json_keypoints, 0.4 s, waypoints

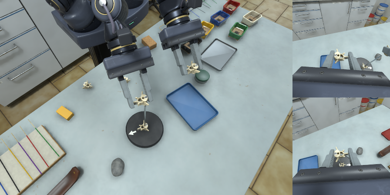R 654 -295 235, 72 -25 -65, -33 -95 1, 39. L 676 -121 240, 78 -26 -57, -32 -95 0, 39. Camera 815 -429 611, -36 35 -87, 68 74 2
{"right": {"points": [567.9, -264.5, 312.3, 664.0, -267.0, 234.7, 644.8, -322.7, 235.0]}, "left": {"points": [583.1, -89.6, 308.4, 666.8, -149.0, 239.6, 685.5, -93.1, 239.4]}}

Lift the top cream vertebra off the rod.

{"right": {"points": [570.7, -258.6, 300.6, 666.3, -263.1, 223.3, 648.8, -314.2, 223.5]}, "left": {"points": [584.8, -75.4, 307.5, 669.4, -132.4, 238.8, 686.5, -81.2, 238.7]}}
